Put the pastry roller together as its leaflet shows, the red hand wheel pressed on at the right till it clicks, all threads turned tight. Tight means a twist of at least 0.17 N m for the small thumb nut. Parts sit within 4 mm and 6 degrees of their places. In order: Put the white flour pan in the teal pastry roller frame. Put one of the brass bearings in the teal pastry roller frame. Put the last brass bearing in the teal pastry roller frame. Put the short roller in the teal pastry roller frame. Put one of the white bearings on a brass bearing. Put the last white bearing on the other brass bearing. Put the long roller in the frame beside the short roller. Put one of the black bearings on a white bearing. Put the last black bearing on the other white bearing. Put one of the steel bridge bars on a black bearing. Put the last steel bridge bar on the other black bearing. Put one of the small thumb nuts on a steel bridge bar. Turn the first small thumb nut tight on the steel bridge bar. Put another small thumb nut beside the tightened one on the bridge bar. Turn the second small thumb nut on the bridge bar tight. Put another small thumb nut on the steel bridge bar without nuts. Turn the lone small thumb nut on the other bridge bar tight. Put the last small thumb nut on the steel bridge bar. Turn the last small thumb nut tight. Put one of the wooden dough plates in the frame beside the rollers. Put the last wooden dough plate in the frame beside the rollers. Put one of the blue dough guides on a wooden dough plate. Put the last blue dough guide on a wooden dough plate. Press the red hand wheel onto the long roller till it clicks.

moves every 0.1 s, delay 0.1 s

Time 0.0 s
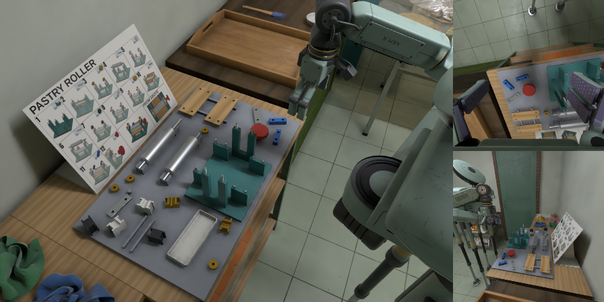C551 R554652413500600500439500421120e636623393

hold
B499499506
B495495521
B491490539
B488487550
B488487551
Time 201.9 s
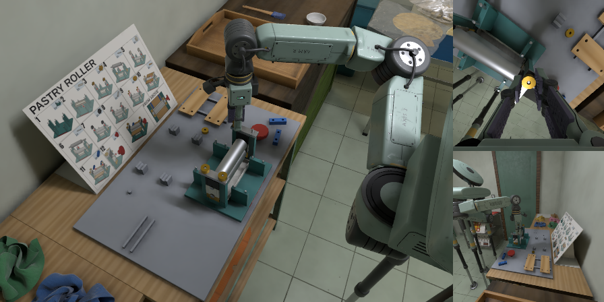C551 R508668412500600500498500600021e598621410

R500500501500560500500e500499499
R500500501500562500500e501496498
R500500501500562500500e500500500
R500500501500562500500e500504502
R500500501500561500500e500501501
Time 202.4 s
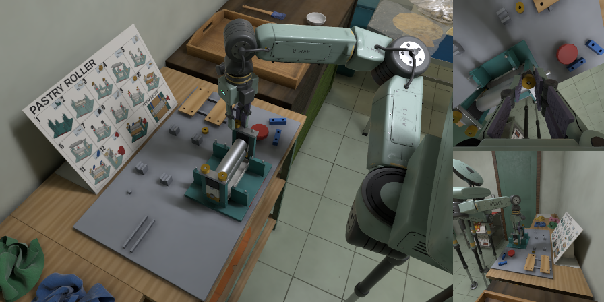C551 R508668412500600500589500545021e598621410

R500500501499562500500e501499500
R500500501500560500500e501499499
R500500500500562500500e500503501
R500500500500562500500e500498499
R500500500500558500510e501500500
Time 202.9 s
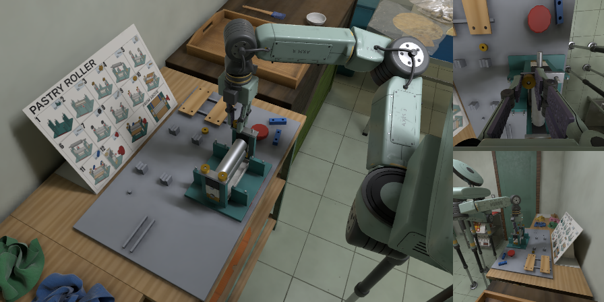C551 R508669412500600500581500441021e598621411

R500500500500540500506
R500500500500513500500
R501500500500481500500
R500500500500456500500e497521510
R500500500500445500500
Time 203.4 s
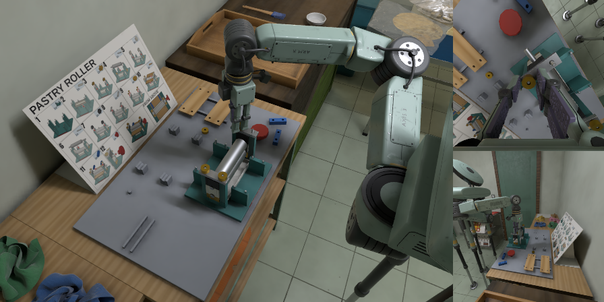C551 R508668412500600500547500412027e598622411

R499500500500443500500
R500500500500442500500e497508503
R500500500500443500500
R501500500501443500500e501498499
R500501500501443500500e500499500
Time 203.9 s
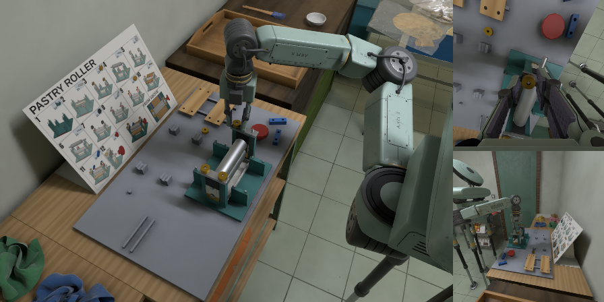C551 R508668413500600500600500493027e596630415

R500500500500443500500e501495498
R500500500500441500500
R500500500500443500500e500497499
R500500500500443500500e500499500
R500500500501443500500e501495498
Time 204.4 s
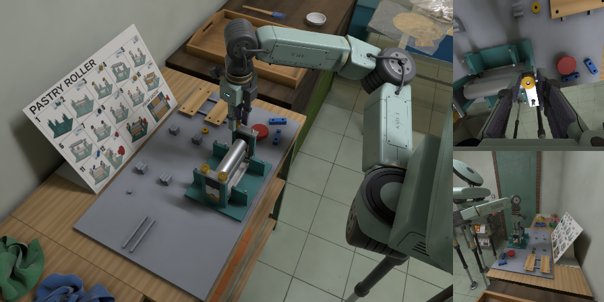C551 R508669412500600500556501583027e596630414

R500500500501443500500
R500500500500443500500e500500500
R500500500500442500500e499502501
R500500500500443500500e501497499
R500500500500444500500e500500500
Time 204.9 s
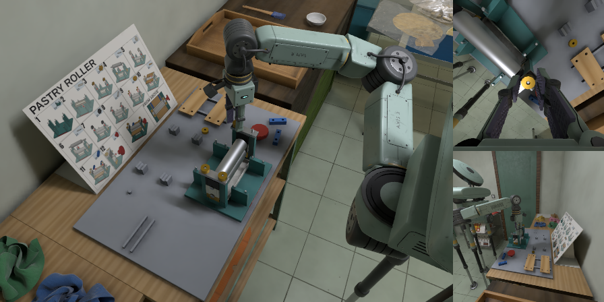C551 R508668413500600500457500590027e596630414

R500500500500444500500e500498499
R500500500500442500500e500500500
R500500500501443500500e500497499
R500500500501443500500e500502501
R500500500500443500500e500499500
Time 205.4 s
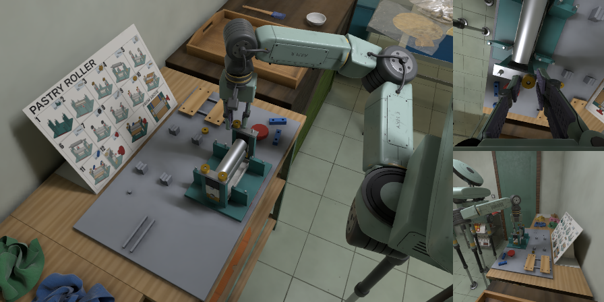C551 R508668412500600500400500509027e596629414

R500500500500443500500e500500500
R500500500500442500500e499503501
R500500500500446500473e500500500
R500500500500466500500
R500500500501486500500
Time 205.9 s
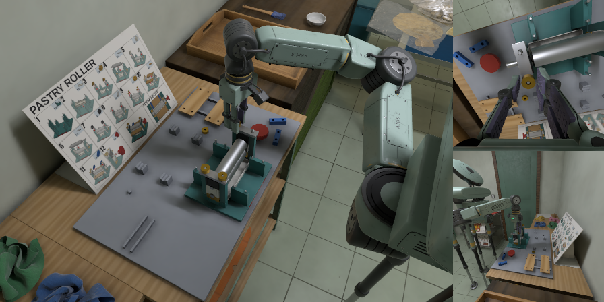C551 R508669412500600500439500421026e596630414

hold
R500500500500500500500
hold
hold
hold
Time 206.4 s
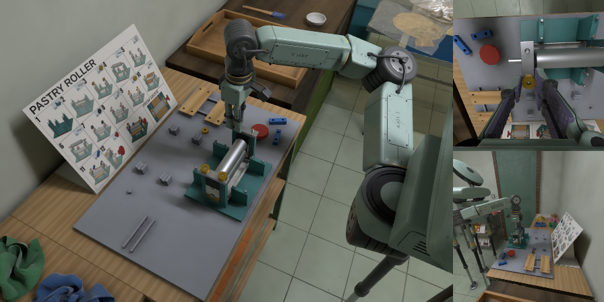C551 R508668412500600500450500414021e596630414

R500500500500524500500
R500500500499549500500e504479491
R500500500499559500500
R500500500500561500500e503485493
R500500500500560500500e501492496
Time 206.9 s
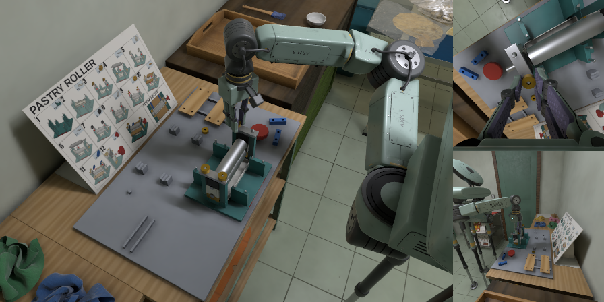C551 R508668412500600500412500452020e597623412

R500500500500559500500e500497499
R500500500500560500500e500496498
R500500500500561500500e500502501
R500500501500559500500e500500500
R500500501500560500500e500501501
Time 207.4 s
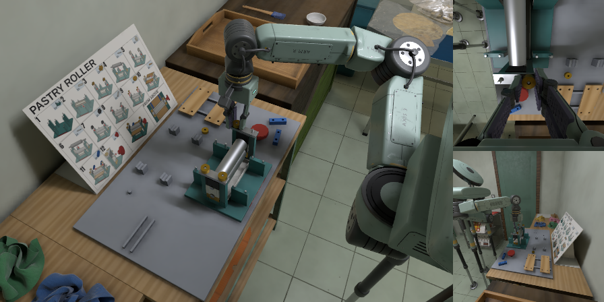C551 R508669412500600500417500556020e598621411

R500500501500560500500e500500500
R500500501500560500500e500500500
R500500501500560500500e500503501
R500500501500560500500e501500500
R500500501500560500500e501502501
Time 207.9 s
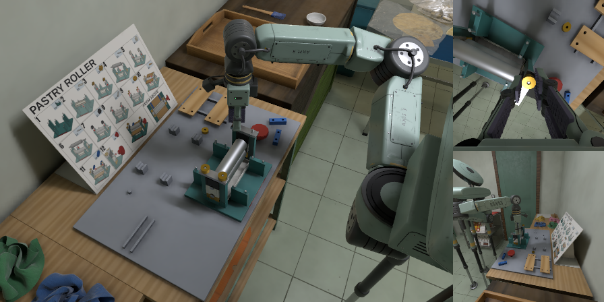C551 R508669412500600500511500599020e598621411

R500500501500561501500e501500500
R500500501500560501500e501501500
R500500501500561500500e501497498
R500500501499561500500e501499499
R500500500499560500500e501502501
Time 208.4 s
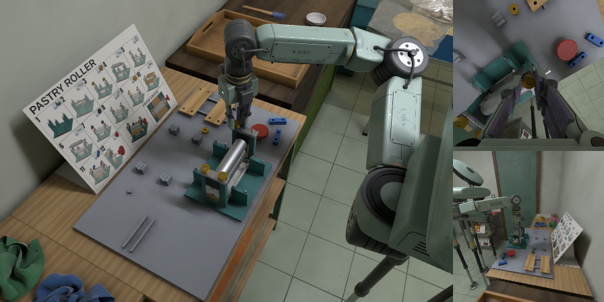C551 R508669412500600500593500536020e598621411

R500500500500560500500e501499500
R500500500500556500500e500502501
R500500500500536500500e500506503
R500500500500515500500
hold
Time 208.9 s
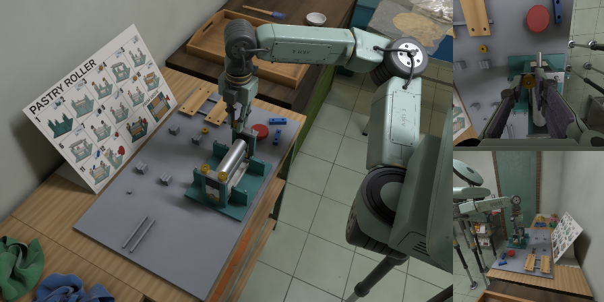C551 R508669412500600500584500446020e598622411

hold
R500500500500509500500
R500500500500518500500
R500500500500519500500
R500500500500514500500
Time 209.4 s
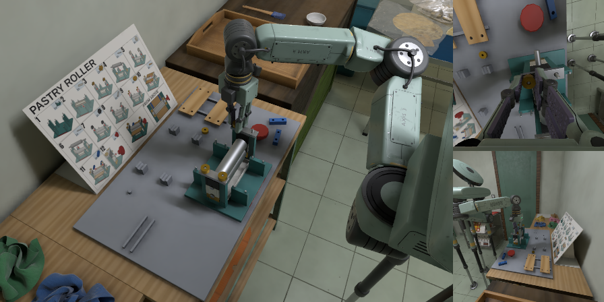C551 R508669413500600500576500435020e598621411

R500500500500508500500
hold
hold
R500500500500501500510
R500500500500501500507
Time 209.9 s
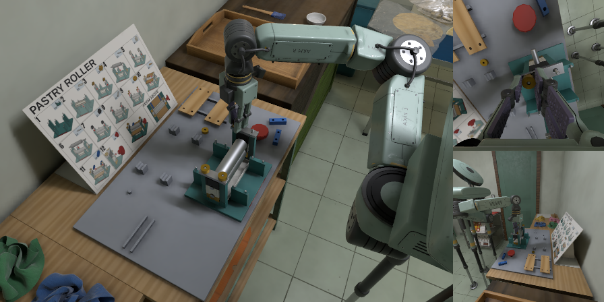C551 R508669413500600500567500426021e598619410

hold
hold
hold
hold
R499485500500499500500e497502501
R498472502500495500500e493501502
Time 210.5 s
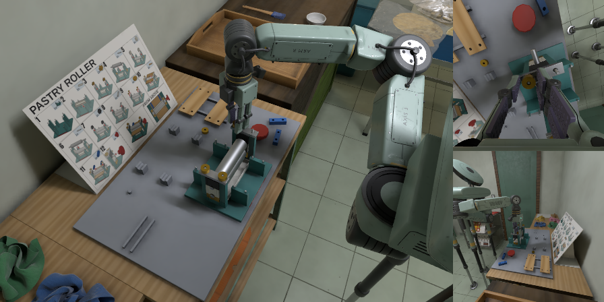C551 R508669413500600500566500425028e598619410

R493469508500484500500
R488477513500473500500
R484490516500467500500
R483502517500464500500
R484512518501464500500
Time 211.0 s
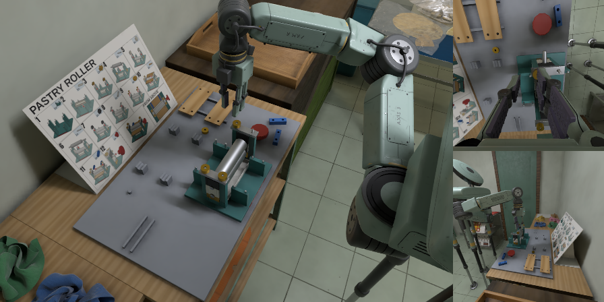C551 R504657417499600500587500451028e591621412

R485516517501465500500
R484519517501465500500
R483522517500464500506e484515506
R483525517500464500500e486512504
R484527517501464500500e488506502
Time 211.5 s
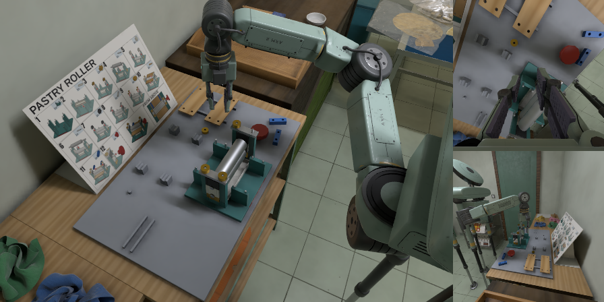C551 R495665426500600499599500514029e581630416

R484531517501464501500e489510503
R484534517501464501500
R485538517500466501500
R486542515500468500500
R489539511501477500500
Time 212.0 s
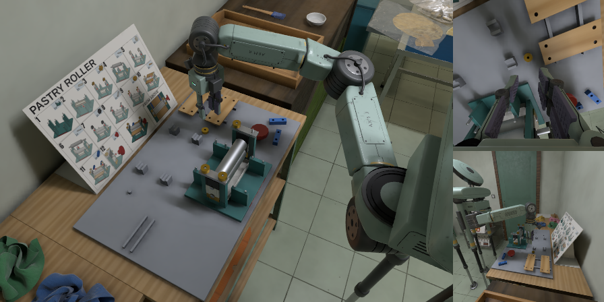C551 R487682435500600499571500570034e574637418

R494529505501487501500
R498515502
R500505501
R500500500
hold
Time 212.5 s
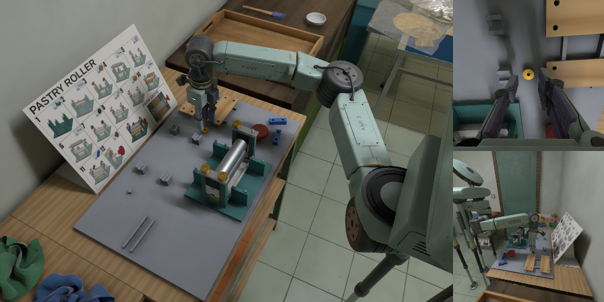C551 R484694438500600500553500585034e572644420

R500502500
R500511500
R500521500500501500500
R500523500
R500518500
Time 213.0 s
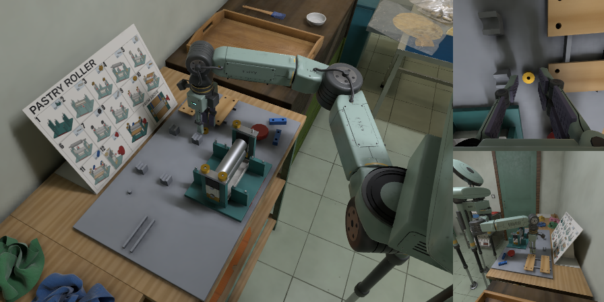C551 R484700438500600500553500585034e572646420

R500509500
hold
hold
hold
R500500500500500500482
hold
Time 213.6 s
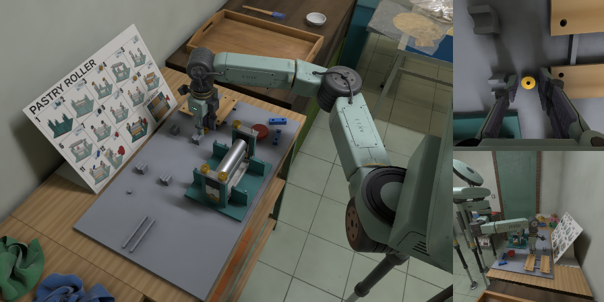C551 R484704438500600500554500584034e573648420

hold
hold
hold
hold
R500500500500500500494
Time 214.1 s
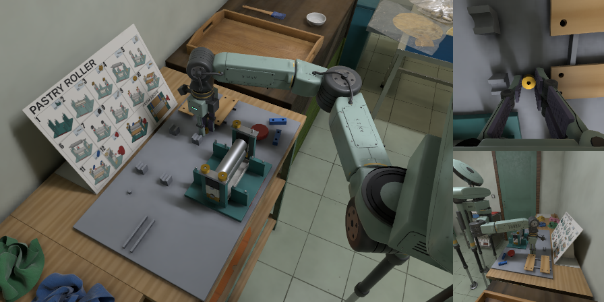C551 R484704438500600500553500585021e573648420

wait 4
R500487500
R501472500500499500500
R503454497500493500500
R506446494500485500500
R511447489500475500500
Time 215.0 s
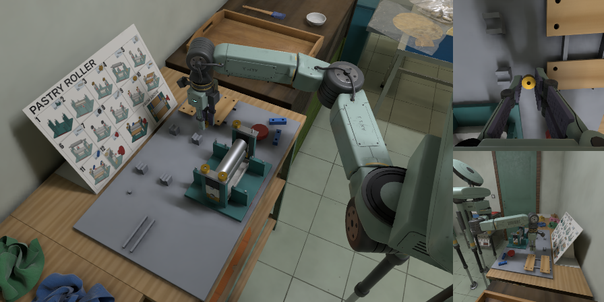C551 R485693438500600500550500586021e573643420

R516458486500467499500e513473494
R517468485500463499500e516477494
R518473484500461499500
R518478484499461499500
R517480485499461500500
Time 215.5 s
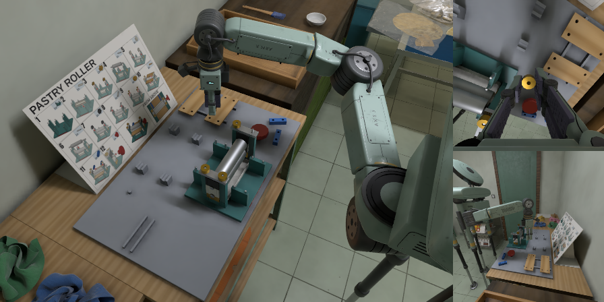C551 R492672431500600501495499600021e579632417

R517483485499461500500e517487495
R518485484500461499500e517486494
R518486484500462499500
R517488484500462500500e516496497
R517490485499462500500e517492495
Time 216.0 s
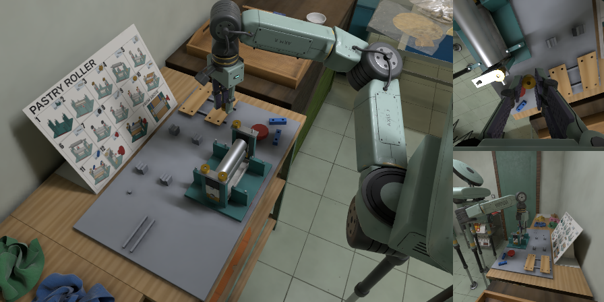C551 R501663423500600501432499573021e588628415

R518491484500462499500e515496496
R517493485500462499500e515497496
R517494485500461500500e516495495
R518496485499462500500e516499496
R518499484499462499500e517498495
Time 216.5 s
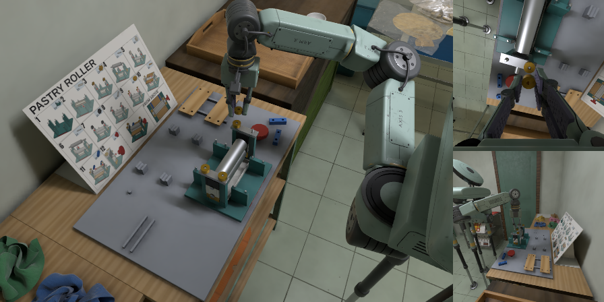C551 R510659415500600501401499513021e597625413

R516503485500463499500e515502497
R514507487500467500500e515503497
R511513491499477500500e514500495
R506515494499487500500e511500496
R502510497500494500500e505502499
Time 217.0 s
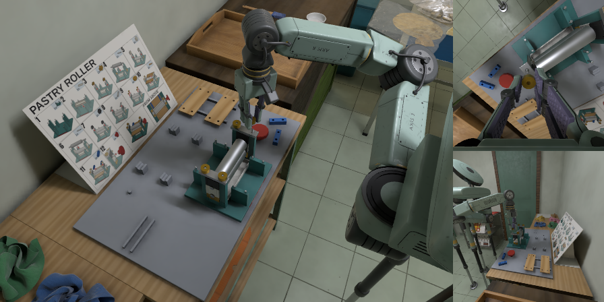C551 R518661408499600500411500454021e605625410

Re500502501
hold
hold
hold
R501502500
R501503500500500499500
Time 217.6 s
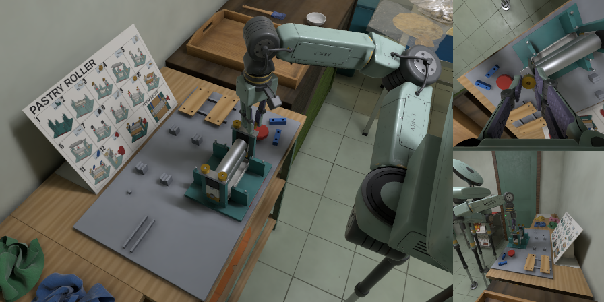C551 R519664407500600500414500450021e606626410

R501504501
R500505500
R500505500
R500505500
R500505500
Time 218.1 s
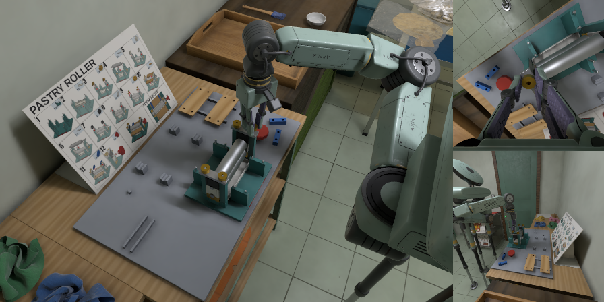C551 R519666407500600500414500450021e606627411

R500505500
R500503500
hold
hold
R500501500500524500500
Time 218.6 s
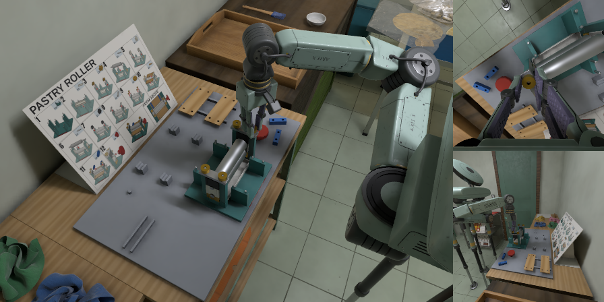C551 R519668407500600500414500450021e606628411

R500501500500549500500
R500501500500560500500e505484491
R500501500500561500500e503492495
R500501500500560500500e501498499
R500501500500561500500e501500500
